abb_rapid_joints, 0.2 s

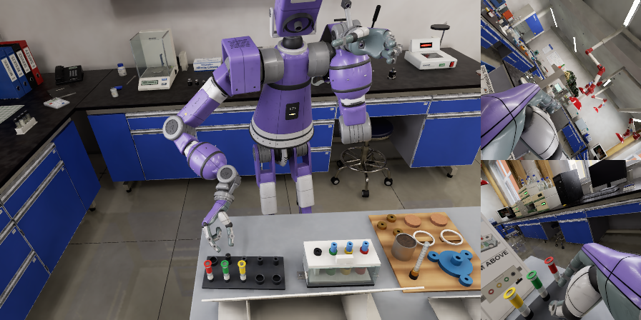R joints 6 54 -27 113 -21 -61 153, 454 -353 923, 78 21 -59, 26 -97 0, 14, tips 15 26 124, 15 68 126, 7 43 74, -10 41 65. L joints 68 -11 -21 133 -11 -97 100, 456 3 1468, 68 -73 7, -73 -68 -4, 96, tips 15 12 123, 21 -106 124, 4 -106 125, -13 -107 122. Torso joints 523. Base. Camera 1079 -380 1670, -81 13 -58, 20 98 -7
T_ROB_R: MoveAbsJ [5.5,53.9,-26.6,112.8,-20.6,-60.6,153.4], vmax, fine, tool0;
T_ROB_R: g_MoveTo 14.1;
T_ROB_R: Set_thumb [14.7,26.3,124.1];
T_ROB_R: Set_index [14.6,67.6,125.5];
T_ROB_R: Set_middle [6.7,43.3,73.7];
T_ROB_R: Set_ring [-9.8,40.7,65.5];
T_ROB_L: MoveAbsJ [68.1,-11.1,-21.1,133.2,-11.3,-97.1,100.4], vmax, fine, tool0;
T_ROB_L: g_MoveTo 96.0;
T_ROB_L: Set_thumb [15.1,12.0,123.1];
T_ROB_L: Set_index [21.1,-105.7,124.2];
T_ROB_L: Set_middle [4.0,-106.2,125.3];
T_ROB_L: Set_ring [-12.5,-106.9,121.5];
Set_torso [522.9];
Set_base [0.0,0.0,0.0];

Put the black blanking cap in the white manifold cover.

T_ROB_R: MoveAbsJ [7.2,50.0,-27.2,108.1,-23.1,-58.1,152.6], vmax, fine, tool0;
T_ROB_R: g_MoveTo 13.6;
T_ROB_R: Set_thumb [14.9,26.5,125.0];
T_ROB_R: Set_index [14.5,65.5,125.5];
T_ROB_R: Set_middle [6.7,43.3,73.8];
T_ROB_R: Set_ring [-9.8,40.7,65.6];
T_ROB_L: MoveAbsJ [68.4,-11.2,-21.1,133.2,-11.3,-97.3,100.3], vmax, fine, tool0;
Set_torso [521.8];
Set_base [-0.2,-0.2,0.0];
